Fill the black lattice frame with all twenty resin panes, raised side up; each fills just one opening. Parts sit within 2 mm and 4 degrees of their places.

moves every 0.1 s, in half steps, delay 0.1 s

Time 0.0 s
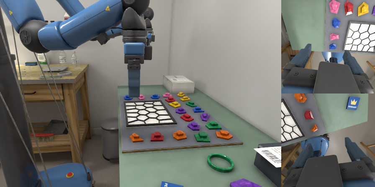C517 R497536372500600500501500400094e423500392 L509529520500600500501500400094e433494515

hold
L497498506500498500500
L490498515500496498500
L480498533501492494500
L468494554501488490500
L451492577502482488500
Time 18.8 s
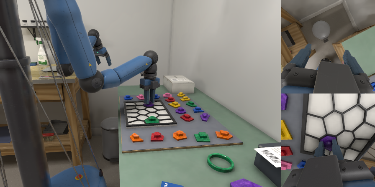C517 R513583471500600501418500443025e453541421 L433551587519590539587502451094e392544506

hold
R500502500
hold
hold
hold
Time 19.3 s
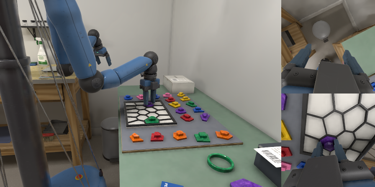C517 R513584471500600501418500443035e453541421 L433551587519590539587502451094e392544506

R500490500
R502480500500500500513
R514480496500498500500
R529484490500496500500
R554490481500492500500
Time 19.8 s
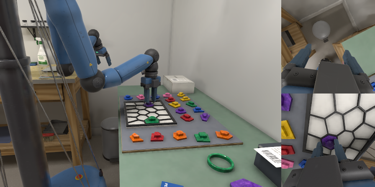C517 R515581471500600501418500442041e454541422 L433551587519590539587502451094e392544506

R581496472500488500500
R602500465500484500500
R612500462500482500500
R606500465500482498500
R591500469500486498500
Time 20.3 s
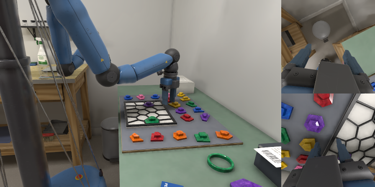C517 R540580462499600501427500432048e468535425 L433551587519590539587502451094e392544506

R564506478500490498500
R537510487500494498500
R515508494
hold
R500500500
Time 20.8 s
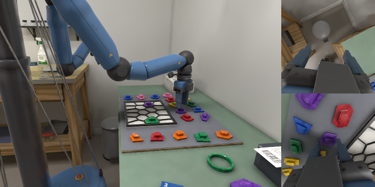C517 R552582458500600501432501427048e479530426 L433551587519590539587502451094e392544506

hold
R498502500
R498512500498498500500
R500522500
R500524500
R500518500500500500460
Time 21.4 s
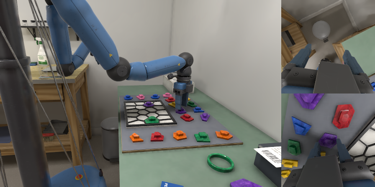C517 R552584458500600500432500426048e479530426 L433551587519590539587502451094e392544506

R500510500500500500460
R500502500500500500460
R500500500500500500460
hold
hold
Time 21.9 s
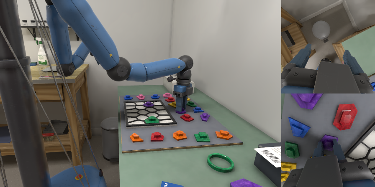C517 R552587458500600500432500426030e479530426 L433551587519590539587502451094e392544506

R500498500
R500488500
R496478499
R487470496500494500500
R472466489500486500500
R449470478500474500500
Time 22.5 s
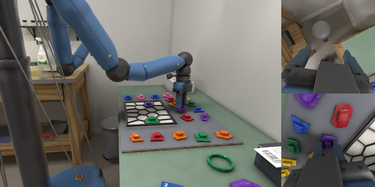C517 R551582457500600500435500424030e478531425 L433551587519590539587502451094e392544506

R425480467500464500500
R404490457500454502500
R393496453500448502500
R400500456500452500500
R415502462498458500500
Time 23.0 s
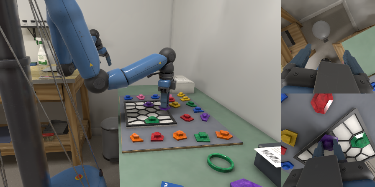C517 R527578447500600501469501405030e459540417 L433551587519590539587502451094e392544506

R440506473498468502500
R464512484500482502500
R483518492500492502500
R496522497
R500516500
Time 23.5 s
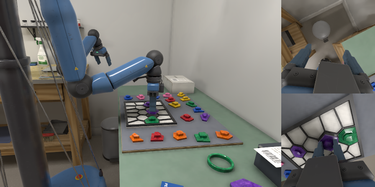C517 R515581442500600500489500401030e445543411 L433551587519590539587502451094e392544506

hold
hold
hold
R500502500
R500504500
R500506500500498500500
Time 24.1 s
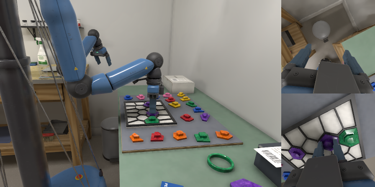C517 R516583442499600500489500401030e445543411 L433551587519590539587502451094e392544506

R500508500
R500510500
R500508500500500500510
R500504500
hold
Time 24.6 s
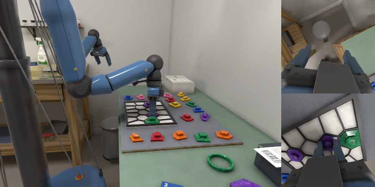C517 R516585442499600500490500401030e444543410 L433551587519590539587502451094e392544506

hold
hold
hold
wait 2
R500484500
R502472500500500500507
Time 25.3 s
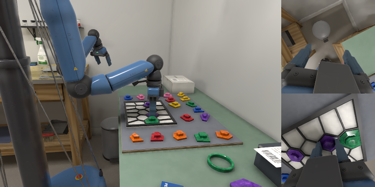C517 R515585442499600500490500401040e444543410 L433551587519590539587502451094e392544506

R514474498500502500500
R528482497
R554490495500504500500
R580498492500508500500
R601500489500510500500
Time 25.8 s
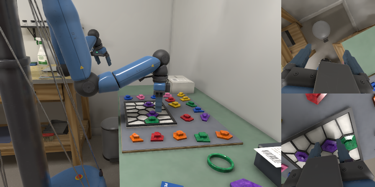C517 R522580441499600500488500401047e451542413 L433551587519590539587502451094e392544506

R613500488500510498500
R607498489500508498500
R591500489500506500500
R564506492500506498500
R536512498
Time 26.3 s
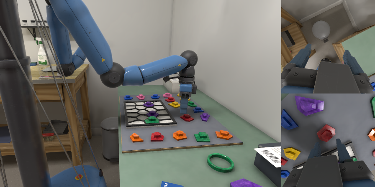C517 R552580438499600500479500402047e474534417 L433551587519590539587502451094e392544506

R516508498
R504502500
R500500500500500500500
hold
hold
R500512500
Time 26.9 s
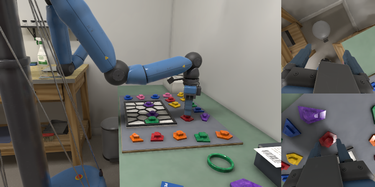C517 R555582438500600500478500402047e478532418 L433551587519590539587502451094e392544506

R500524500
R498524500
R498518500500500500460
R500510500500500500460
R500504500500500500460
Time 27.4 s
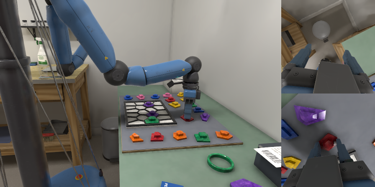C517 R555587438500600500478500402047e478532418 L433551587519590539587502451094e392544506

hold
hold
hold
hold
R500498500500500500461
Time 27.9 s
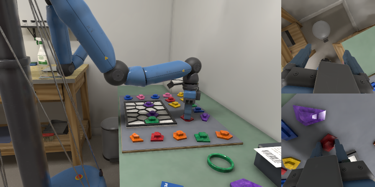C517 R555587438500600500478500402032e478532418 L433551587519590539587502451094e392544506

hold
hold
hold
R500488500
R498478500
R490470503500498500500
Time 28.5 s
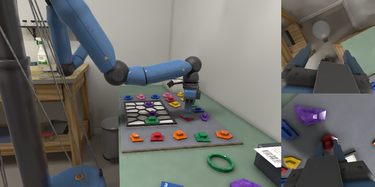C517 R555585438500600500478500402029e478532418 L433551587519590539587502451094e392544506

R479466509500496500500
R462470519500494500500
R443480527500490500500
R420490538500484500500
R405496546500482500500
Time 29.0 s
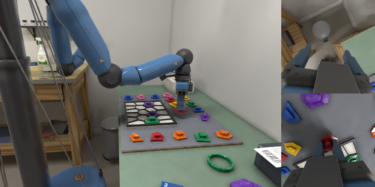C517 R545578443500600500485500401029e472535418 L433551587519590539587502451094e392544506

R399500549500480502500
R399500549500480502500
R414500541500484502500
R435502532500488502500
R456506522500492502500
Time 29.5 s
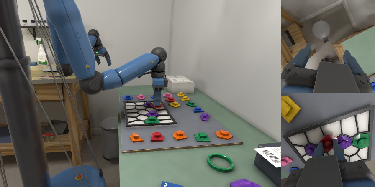C517 R519578455500600500502500400029e454541417 L433551587519590539587502451094e392544506

R473512513500496500500
R489518507502498500500
R496520502
R500514498
hold
